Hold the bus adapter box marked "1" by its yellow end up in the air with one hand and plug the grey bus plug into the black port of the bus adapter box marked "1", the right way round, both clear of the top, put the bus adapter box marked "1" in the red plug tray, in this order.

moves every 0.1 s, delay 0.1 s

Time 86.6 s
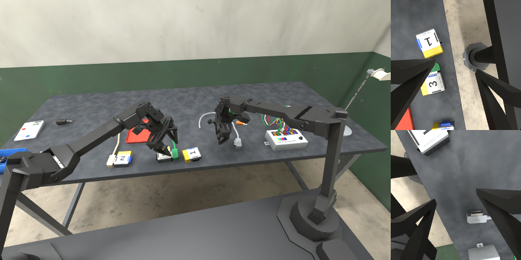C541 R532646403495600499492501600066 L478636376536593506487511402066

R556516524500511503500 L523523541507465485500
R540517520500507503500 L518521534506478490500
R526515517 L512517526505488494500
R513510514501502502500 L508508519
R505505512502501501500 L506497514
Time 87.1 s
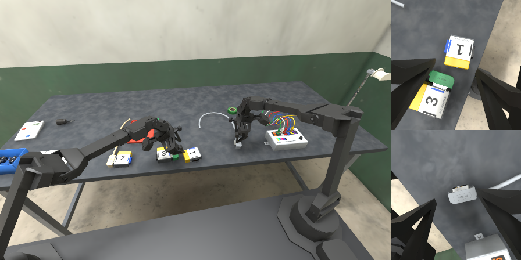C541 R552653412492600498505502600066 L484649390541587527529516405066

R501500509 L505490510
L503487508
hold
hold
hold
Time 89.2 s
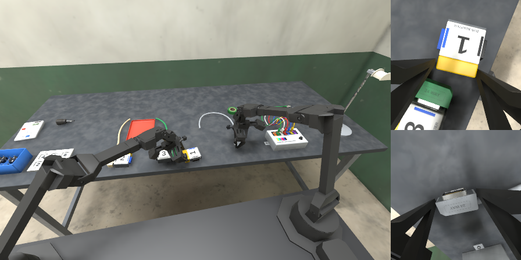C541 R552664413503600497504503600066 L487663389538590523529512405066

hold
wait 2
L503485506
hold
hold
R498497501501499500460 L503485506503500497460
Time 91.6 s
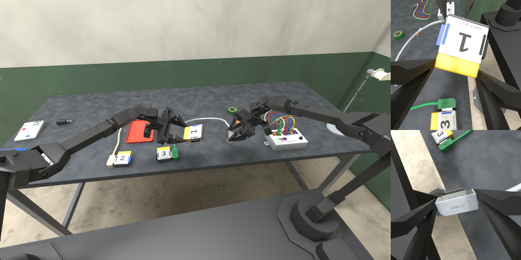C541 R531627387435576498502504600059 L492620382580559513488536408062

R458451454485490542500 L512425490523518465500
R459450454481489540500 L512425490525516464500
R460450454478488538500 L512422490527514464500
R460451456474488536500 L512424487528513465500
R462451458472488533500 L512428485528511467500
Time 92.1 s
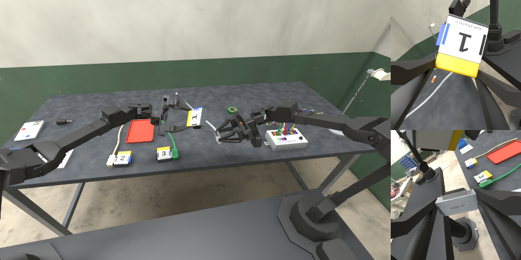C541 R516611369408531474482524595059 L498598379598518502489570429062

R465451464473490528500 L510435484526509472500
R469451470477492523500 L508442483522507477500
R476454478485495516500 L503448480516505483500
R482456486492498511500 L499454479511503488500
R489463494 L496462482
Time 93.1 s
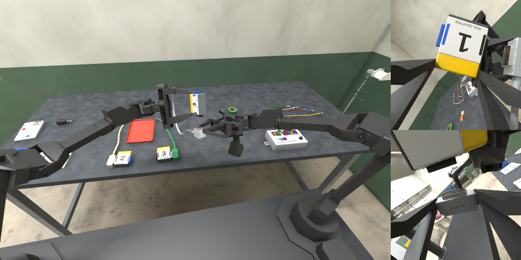C541 R501592356409489461460546579059 L501582373599488492507589454062

hold
hold
hold
hold
hold
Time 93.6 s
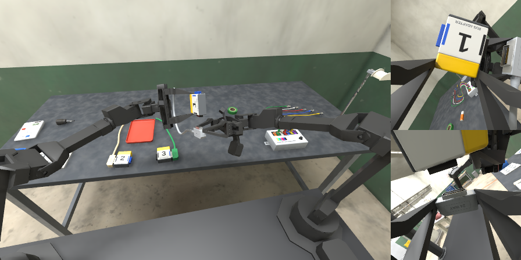C541 R501591356409489461460546579059 L501582373599488492507589454062

R501483498
R502480501504501504500
R503475504504503504500
R504471507505504505500
R505468508505504505500
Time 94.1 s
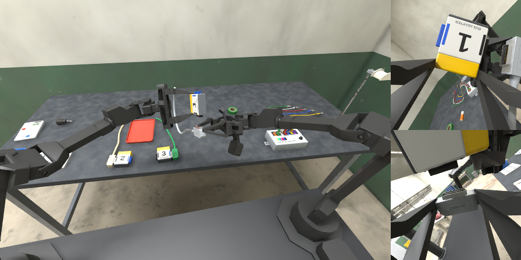C541 R501590357408489461461546580059 L501582373599488492507589454062

R504469508505504505500
R503471506
hold
hold
R503481500504501504500
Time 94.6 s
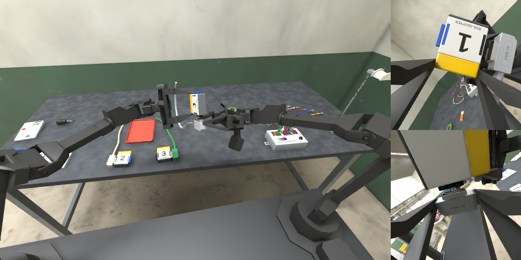C541 R501586359407489464463544582059 L501582373599488492507589454062

R504482500
hold
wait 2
R503481500503501504500 L495472492
R503479501 L495474494504500496500
R503480502502501504500 L495475494
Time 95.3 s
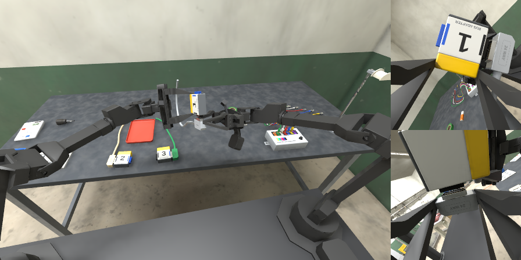C541 R501585360407489464463544582059 L501582373599488492507589454062

R503481502 L496476494
R503480504503502504500 L498480492503501497500
R503478506503502505500 L501484490503501498500
R503477506 L501485489
R504478506 L502486489
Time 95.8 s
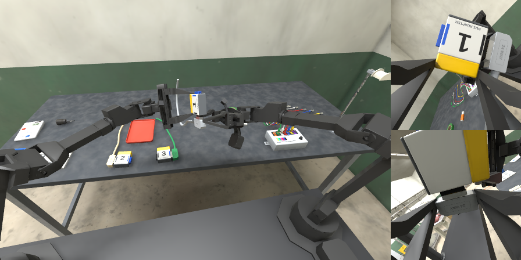C541 R501584360407489465464544582059 L501582373599488492507589455062

L502486489503502499500
L502486488
hold
R504479505502503505500
hold
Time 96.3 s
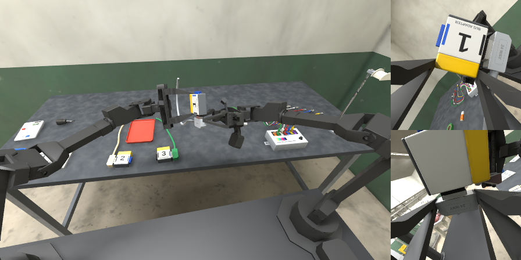C541 R501584360407489465464544582059 L501582373599488492507589454062

hold
R504478505
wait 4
R502476499503501506500 L501486491503501498500
R501474493503500506500 L499487494
R500472492 L500489494503500499500
R501470493504500507500 L502493492504501500500
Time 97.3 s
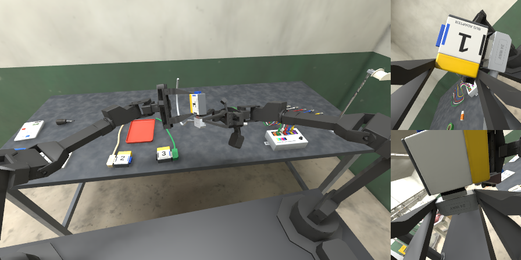C541 R501584361407489465464545582059 L500582373599488492507589454062

R503467498504501508500 L507499488504502501500
R505463503504502509500 L511506482504504503500
R508458511504505510500 L518516475504506505500
R511452519504507512500 L524524467505508506500
R512450523504508513500 L527530462505509508500
R514448526503509513500 L530534457505510508500
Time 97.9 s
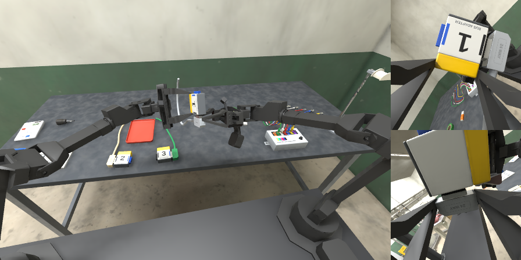C541 R501583361407489466465545582059 L500582373599488492507589454062

R514450526503509513500 L531534456505511509500
L532532456505511508500
L531531457
R513455523503509512500 L529528459504510507500
R510464519503507510500 L522516467504508505500
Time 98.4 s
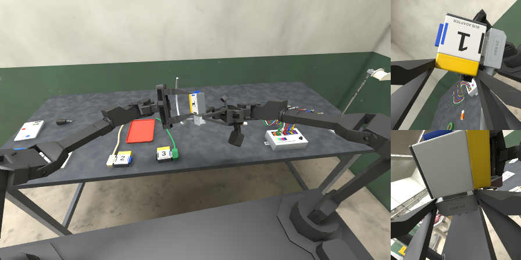C541 R501582361407489466464545582059 L500582373599488492507589455062

R507473513503505507500 L514502476504505502500
R504482507503503505500 L506488484503503499500
R501491502503501503500 L498475492503500496500
R500496499503499501500 L493467496503499495500
R499499496503499500500 L489462499503498494500
R499497498502499501500 L491465497503499494500
R500493500502500502500 L495470495503500495500
R500492501 L495471494
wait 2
R500492501502500502510
hold
L495472494503500496500
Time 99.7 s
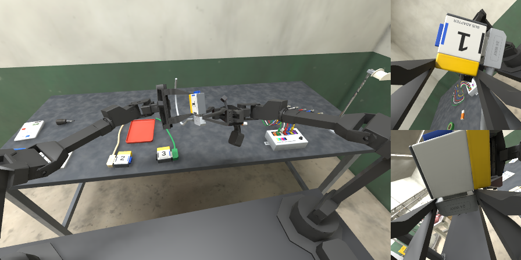C541 R501583361407489465464545582066 L500582373599488492507589455062

hold
R501491501
R506491501 L495471493
R513490501
R522490504
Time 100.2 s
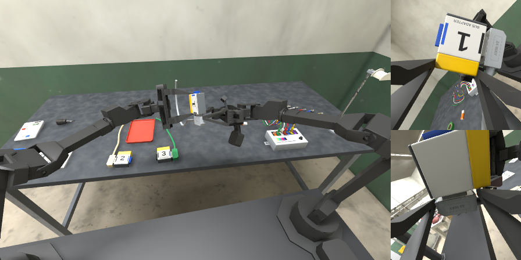C541 R501583361407489465464545582066 L500582373599488492507589455062

R529491506 L494470494
R532492506 L487470499502498498500
R531493504 L477470505501495501500
R526493501 L465472515498491506500
R520493498 L453474525496487510500
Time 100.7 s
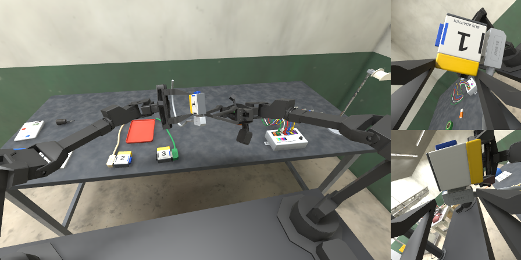C541 R511583364407489465464544582066 L499583374599492494505588453062

R513492496 L444480533493482515500
L440488538491478519500
L439493538489474521500
L440495536489472521500
L442494535489471520500
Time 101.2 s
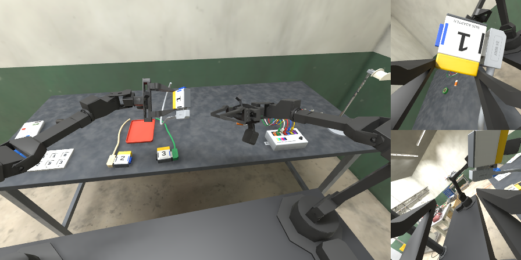C541 R514583364407489465464544582066 L479589389596520519496577436062

L444494534490470519500
L445501535489469518500
L446507537489469517500
L446507537489468515500
L446509538489468513500
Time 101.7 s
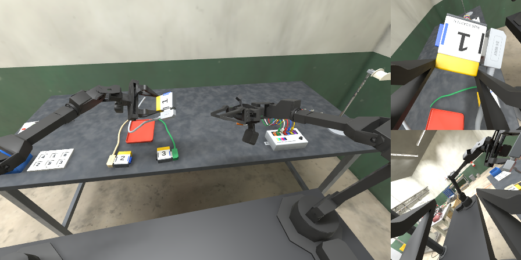C541 R514583364407489465464544582066 L459601403572554544506558419062

L446516538487468511500
L445521538485468509500
L445523537484469506500
L446526537483470504500
L448531535482472502500
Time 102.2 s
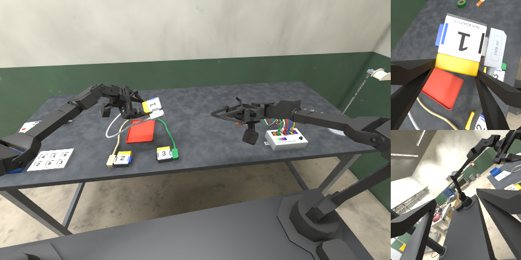C541 R514583364407489465464544582066 L439615416541576551535538415062

L450535533482474500500
L454540530483477498500
L457543528486481497500
L465543524491488497500
L473541520495494498500
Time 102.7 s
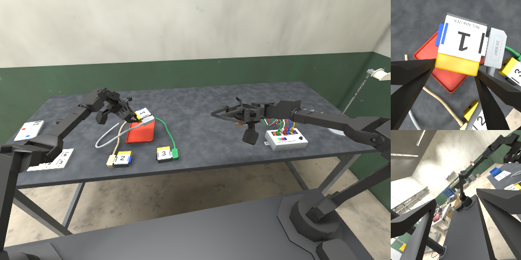C541 R514583364407489465464544582066 L421638427525589537562515423062

L483532515
L491521511
L497509508
L499504505
L499498504
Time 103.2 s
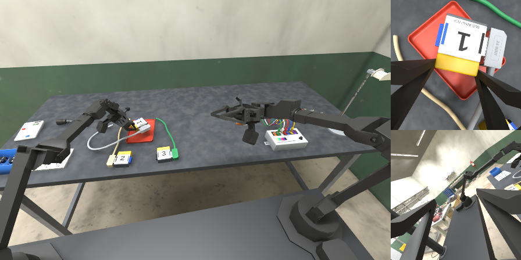C541 R514583364407489465464544582066 L415654431525591534564511424062

L499493504
hold
hold
hold
L497491504
L496494504
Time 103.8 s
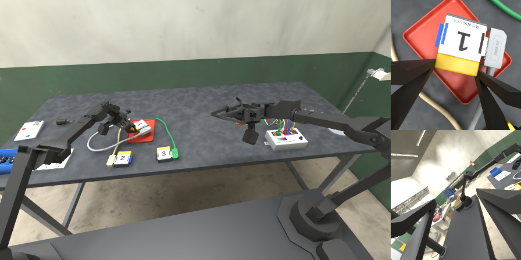C541 R514583364407489465464544582066 L415656431525591534564511424062

L496498504503500499500
L495500504
L496501504503500499500
L497500504
L498498505
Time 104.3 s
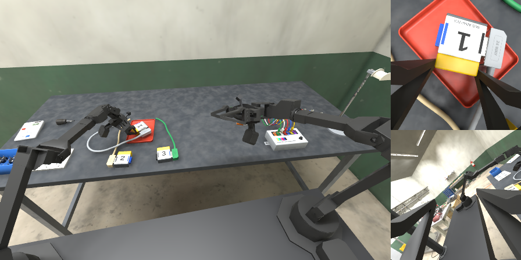C541 R514583364407489465464544582066 L414660431525591534564511424062

L498496505503500499500
hold
hold
hold
L498487504503500499510
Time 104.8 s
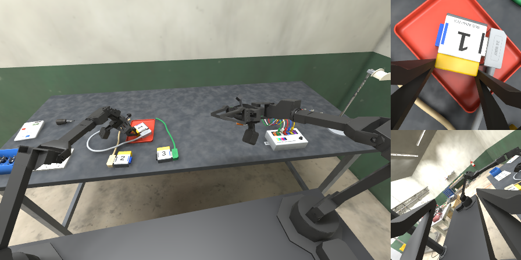C541 R514583364407489465464544582066 L414662431525590535564511424062

L498482505504500499500
L498475505
L497469504505499499500
L496462503
L495454501505499499500
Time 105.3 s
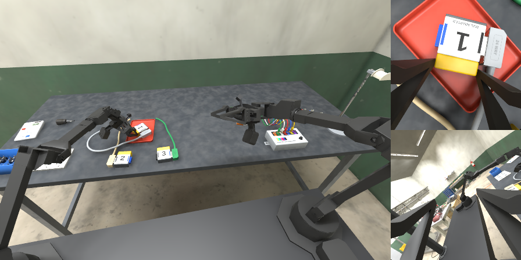C541 R514583364407489465464544582066 L414662431525591534563511424066

L493442495
L491432487
L489425480
L489423474
L490431475
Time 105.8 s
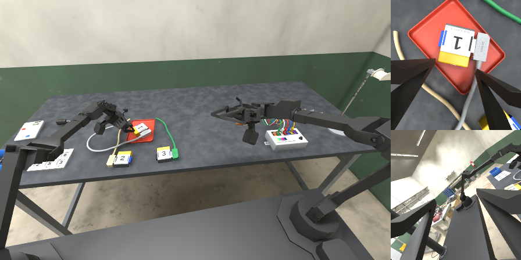C541 R514583364407489465464544582066 L412648426525590535563512423066

L491443480504498499500
L493457488
hold
L496475498
hold
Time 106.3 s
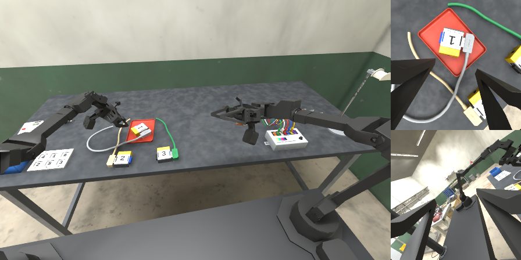C541 R514583364407489465464544582066 L411637420525590535564512424066

hold
hold
hold
hold
hold
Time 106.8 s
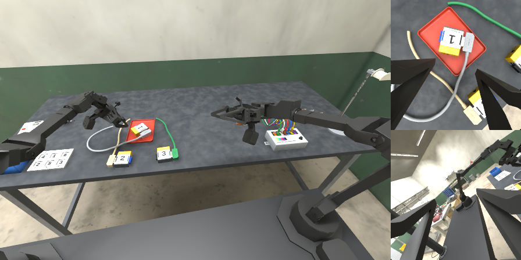C541 R514583364407489465464544582066 L411637420525591535564512424066

hold
hold
hold
hold
hold
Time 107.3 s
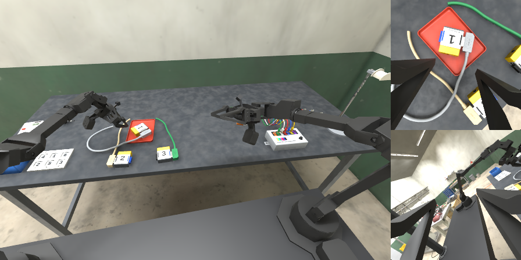C541 R514583364407489465464544582066 L411637420525591534564512424066

done
